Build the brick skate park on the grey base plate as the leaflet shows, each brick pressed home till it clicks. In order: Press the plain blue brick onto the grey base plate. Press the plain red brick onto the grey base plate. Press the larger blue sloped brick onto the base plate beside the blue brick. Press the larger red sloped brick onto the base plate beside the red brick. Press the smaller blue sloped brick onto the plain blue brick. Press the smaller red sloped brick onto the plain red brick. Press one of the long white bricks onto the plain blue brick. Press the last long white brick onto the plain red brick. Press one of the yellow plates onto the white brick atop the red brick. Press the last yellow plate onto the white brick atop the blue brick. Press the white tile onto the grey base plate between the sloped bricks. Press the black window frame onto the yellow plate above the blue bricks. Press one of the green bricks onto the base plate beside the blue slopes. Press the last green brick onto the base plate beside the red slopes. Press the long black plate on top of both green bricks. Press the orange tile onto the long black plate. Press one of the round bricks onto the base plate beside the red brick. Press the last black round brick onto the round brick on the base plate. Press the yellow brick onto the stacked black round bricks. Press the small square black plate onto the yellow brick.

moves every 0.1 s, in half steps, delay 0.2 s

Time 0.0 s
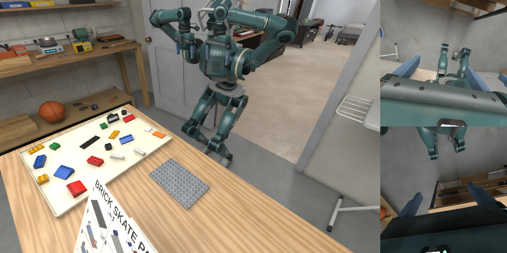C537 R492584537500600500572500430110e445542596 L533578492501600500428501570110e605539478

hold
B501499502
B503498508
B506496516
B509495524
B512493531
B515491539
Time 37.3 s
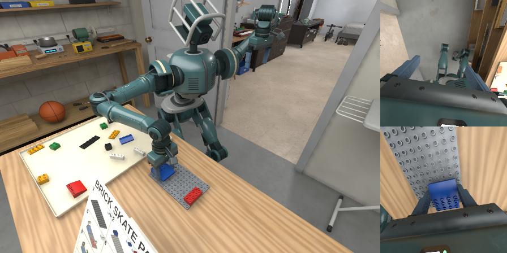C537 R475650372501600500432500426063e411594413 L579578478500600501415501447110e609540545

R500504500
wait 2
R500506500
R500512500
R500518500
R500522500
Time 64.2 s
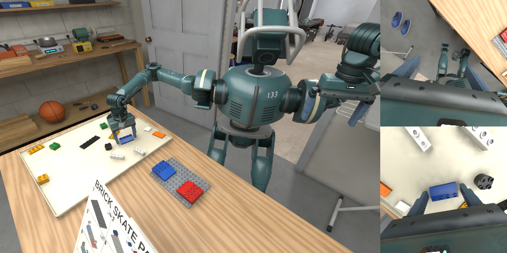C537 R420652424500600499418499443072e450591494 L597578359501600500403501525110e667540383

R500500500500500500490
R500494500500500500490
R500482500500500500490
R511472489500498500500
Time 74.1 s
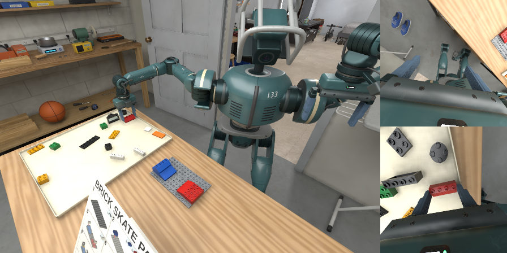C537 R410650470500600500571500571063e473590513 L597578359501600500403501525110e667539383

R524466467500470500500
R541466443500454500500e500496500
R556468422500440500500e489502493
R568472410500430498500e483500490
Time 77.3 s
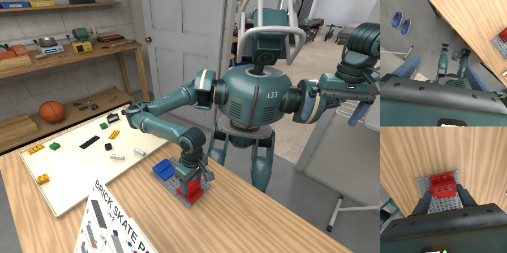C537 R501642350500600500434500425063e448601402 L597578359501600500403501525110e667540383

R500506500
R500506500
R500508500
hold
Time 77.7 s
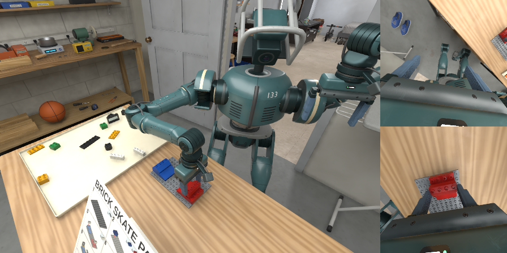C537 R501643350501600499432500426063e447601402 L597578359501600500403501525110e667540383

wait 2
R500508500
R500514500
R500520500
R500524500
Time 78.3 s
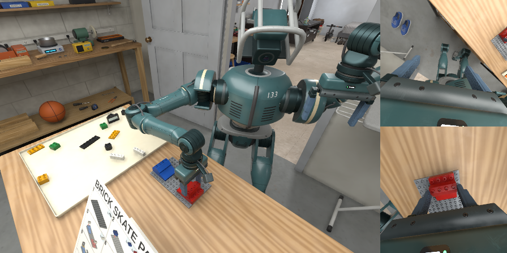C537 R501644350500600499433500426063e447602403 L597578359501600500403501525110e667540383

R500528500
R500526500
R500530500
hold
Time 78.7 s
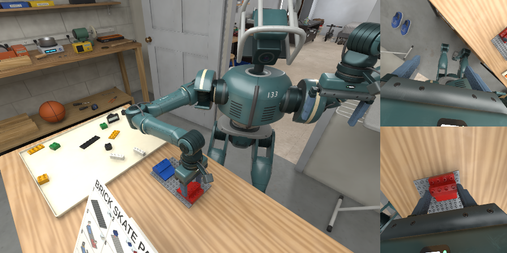C537 R502645350501600499433499426063e447602403 L597578360501600500403501525110e667540383

R500524502
R500522502500500500500
hold
hold
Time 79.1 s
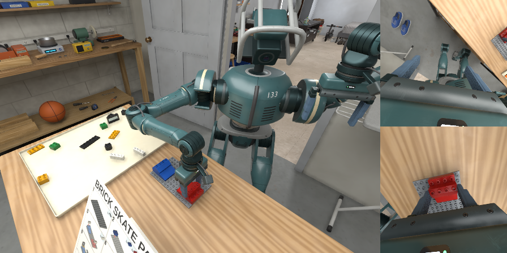C537 R502646350501600498432499426063e447603403 L597578360501600500403501525110e667540383

R500512502502500500510
R500502502
R500496500
R500488500
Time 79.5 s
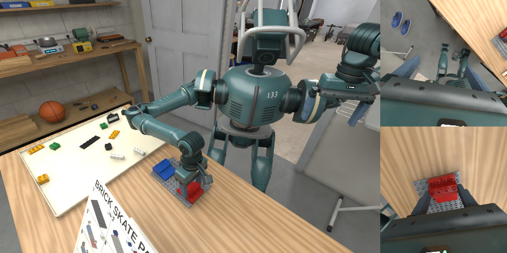C537 R502647350501600499432500426069e447603403 L597578359501600500403501525110e667540383

R500478500
R500466500500500500465
R504474497
R507490495
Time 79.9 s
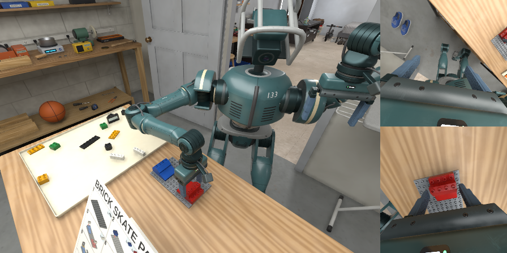C537 R501643350501600499432500426073e447602403 L597578359501600500403501525110e667540383

hold
R500502498
R500506500
R500508500
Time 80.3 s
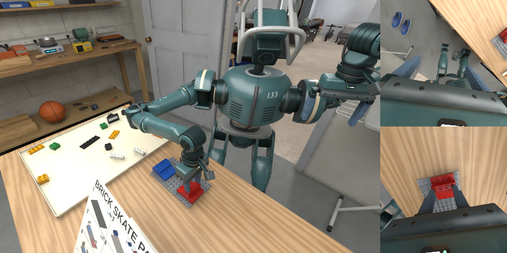C537 R502641350501600499432500426039e448601402 L597578359501600500403501525110e667540383

R500506500
hold
hold
hold
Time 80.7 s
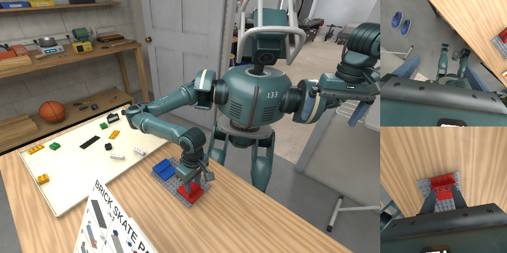C537 R502642350501600499432500426038e448601402 L597578359501600500403501525110e667540383

R500504500
R500508500
R500512500
R500518500
R500524500
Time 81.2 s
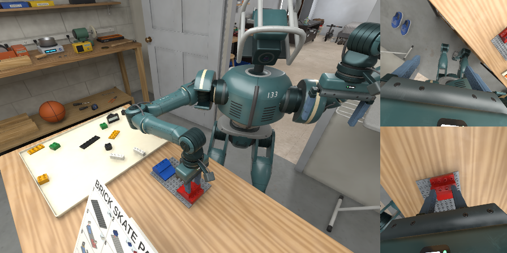C537 R502642350501600499432500426038e448601402 L597578359501600500403501525110e667540383

R500530500
R500536500
R500540500
R500542500
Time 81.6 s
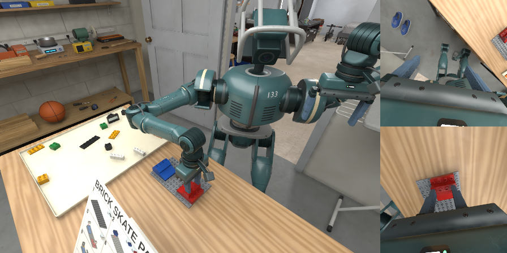C537 R502642350501600498432500426038e448601402 L597578360501600500403501525110e667540383

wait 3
R500542500500500500500
R500544500
R500544500501500504500
R500544500503500506500
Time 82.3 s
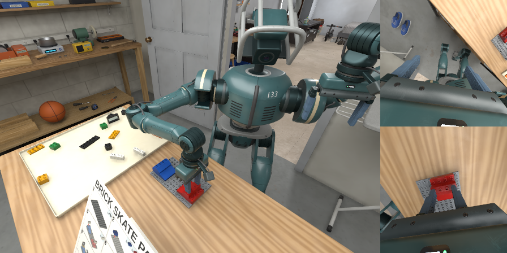C537 R502642350502600497432499426038e448602402 L598578360501600500403501525110e667540383

R500544500505500505500
R500544500506500503500
R500544500504500499500
hold
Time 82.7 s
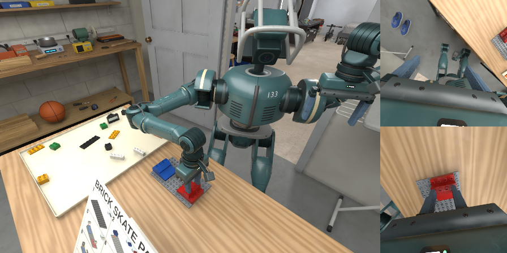C537 R502642350501600498432500426038e448602402 L598578360501600500403501525110e667540383

R500544500502500500500
R500544500502500502500
hold
hold
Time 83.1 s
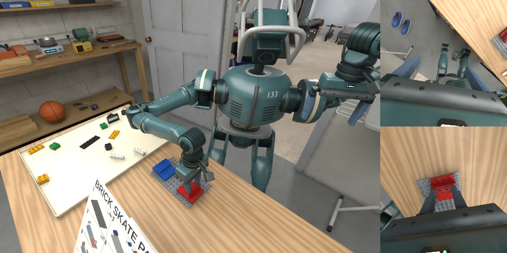C537 R502642350501600498432500426038e448602402 L598578360501600500403501525110e667540383

R500546500
R500548500
R500550500
R500552500
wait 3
R498516502502502500500
R493482505500506500540
R475468521500520500540
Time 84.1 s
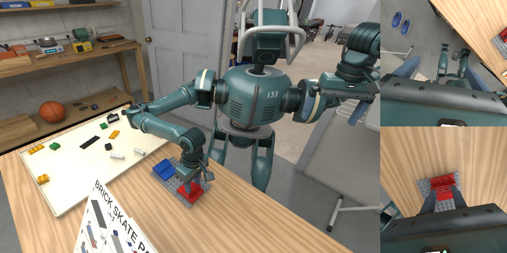C537 R502642350501600498432500426038e448602402 L598578360501600500403501525110e667540383

R455464541498532502540
R435480556500542502533
R419488569502552500500
R410492580502558500500
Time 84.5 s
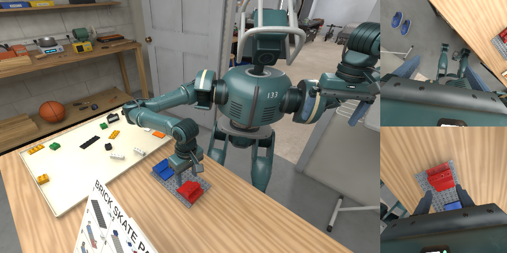C537 R495637356501600498421499439062e444600407 L597578359501600500403501525110e667540383

R405496585500560500500
R403500585500562500500
R403504585502562500500
R403506585502562500500
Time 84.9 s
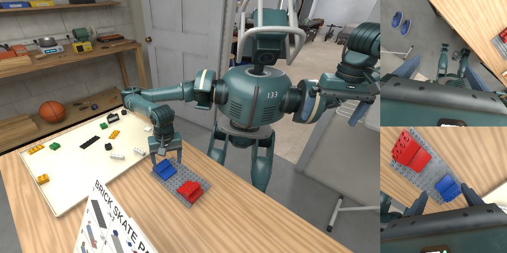C537 R476635372500600498402500478082e435597431 L597578359501600500403501525110e667540383

R403508583502562500500
R410512580502558500500
R417516572502554500500
R430520560502546500500e523488571
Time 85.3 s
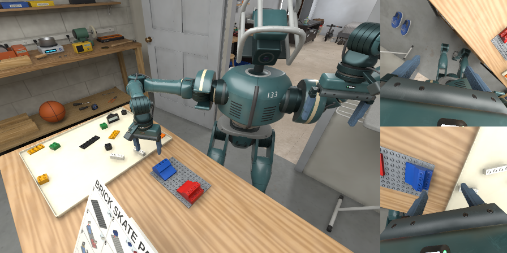C537 R455636390500600499403501524082e435593460 L597578359501600500403501525110e667540383

R448524546502536500500
R469526526502522502500
R489524511
R498514502500502500500
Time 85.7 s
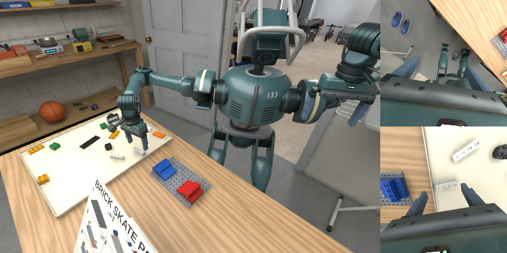C537 R441641402500600500415500553082e440590476 L597578359501600500403501525110e667540383

R500506500
hold
hold
R505512505500496500500
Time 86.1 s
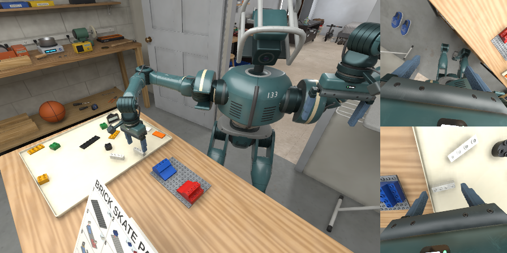C537 R440643402500600500416500555082e441590478 L597578359501600500403501525110e667540383

R509522509498492500500
R505528507
R502524502
R500518500
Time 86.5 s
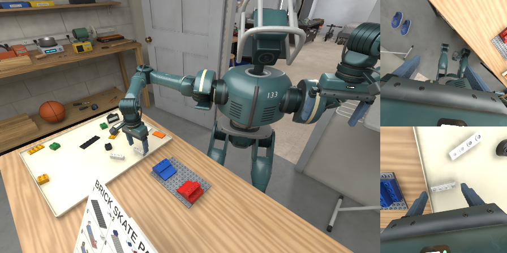C537 R442646403500600499415501552082e442589479 L597578359501600500403501525110e667540383

R500512500
hold
hold
hold
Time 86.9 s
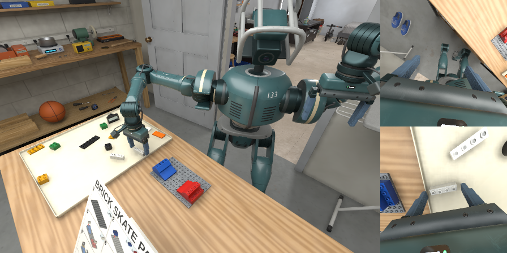C537 R442650403500600499414501552082e442589479 L597578359501600500403501525110e667540383

R500500500500500500460
R500500500500500500460
R500500500500500500460
R500500500500500500460
R500500500500500500460
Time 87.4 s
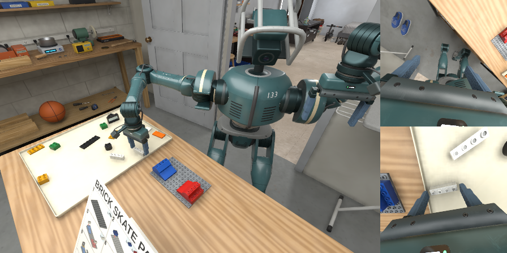C537 R442650403500600499414501552071e442589479 L597578359501600500403501525110e667540383

R500502500500500500490
R500494500500498500490
R500484500500496500490
R502472496500488500500
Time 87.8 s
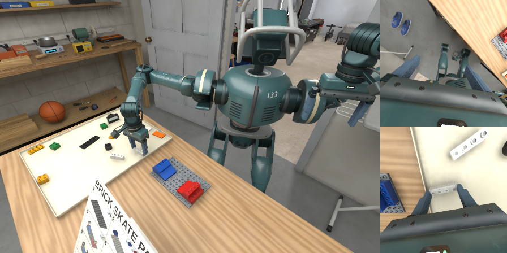C537 R442650403500600499414501552063e442589479 L597578359501600500403501525110e667540383

R507466495500474500500
R516462486500456500500
R527462475500444500500
R538464466502436500500
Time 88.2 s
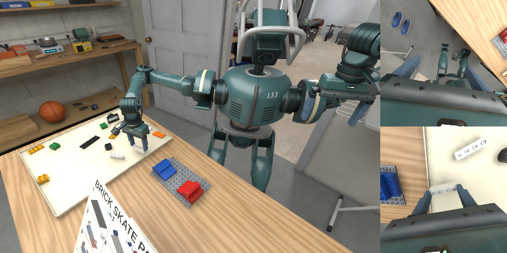C537 R443644403500600499408501539063e442589479 L597578359501600500403501525110e667540383

R545470459502428500500
R550478454500426498500
R554486452500426498500
R552496454500428500500
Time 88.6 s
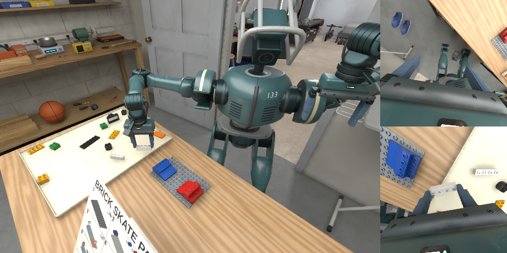C537 R451637395500600500401500490063e438591471 L597578359501600500403501525110e667540383

R550504458500432500500
R541512465500442500500
R529520473500452500500
R518524484500466500500
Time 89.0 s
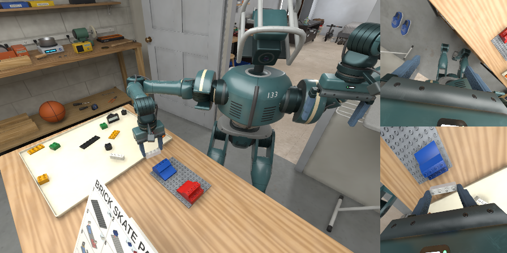C537 R462636386500600500418500442063e435594456 L597578359501600500403501525110e667540383

R507524493500482500500
R502518498
hold
R500502502500500500500
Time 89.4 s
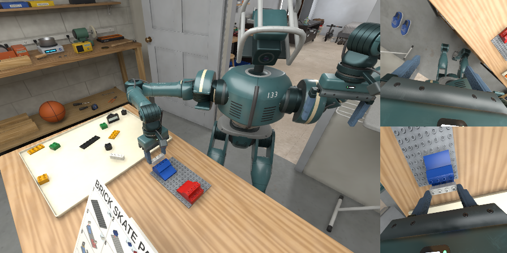C537 R466641383500600500433500426063e434596451 L597578359501600500403501525110e667540383

hold
R500500500
R502502498
R507506495498500498500
R507510495
R504508497
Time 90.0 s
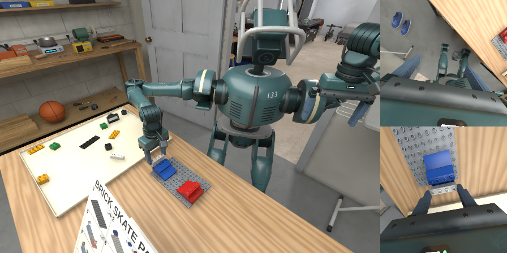C537 R466642383500600500433500426063e434596451 L597578359501600500403501525110e667540383

R502508498
R502508498
hold
hold
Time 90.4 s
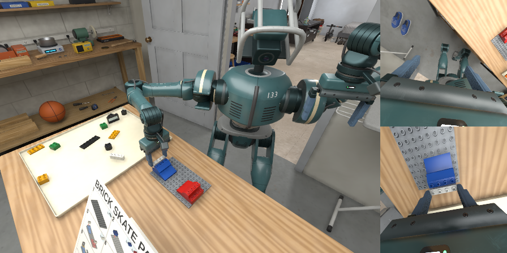C537 R467643382501600500433500426063e434597450 L597578359501600500403501525110e667540383

R500504500
R500508500
R500514500500500500500
R500520500
R500522500
R500522500
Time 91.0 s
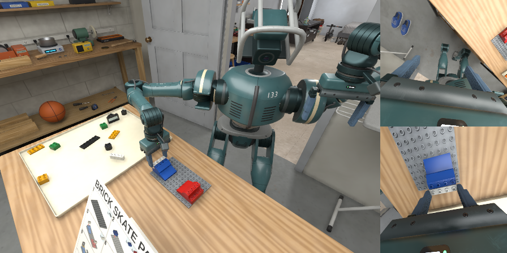C537 R467644382500600499433500426063e434597450 L597578359501600500403501525110e667540383

R500526500
R500526500
R500524500
hold
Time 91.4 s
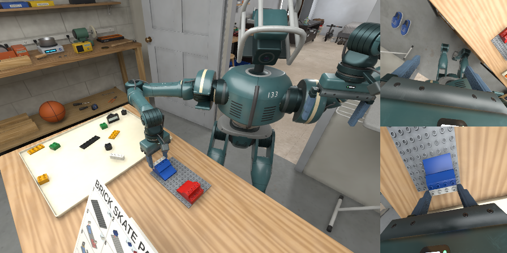C537 R467646382500600499433499426064e434597450 L597578360501600500403501525110e667540383

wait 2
R500508500502500500510
R500500502
R500496500
R500488500500500500514
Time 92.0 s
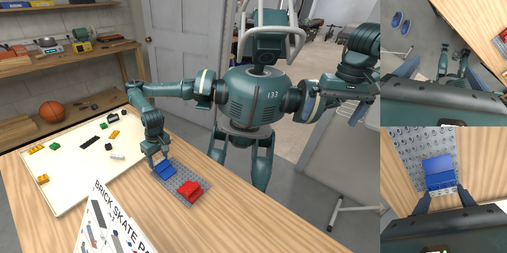C537 R467646382500600499433500426063e434597450 L597578360501600500403501525110e667540383

R500476500498500500500
R496462500498502500500
R473456505498518500500
R444460513500538500496
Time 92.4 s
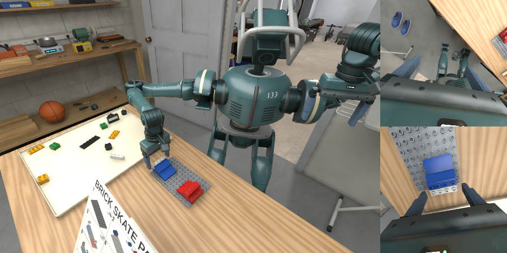C537 R467644382500600499433500426086e434597450 L597578359501600500403501525110e667540383

R413472521502554500500
R394484525502562500500
R384496528500566500500
R381502530500566500500
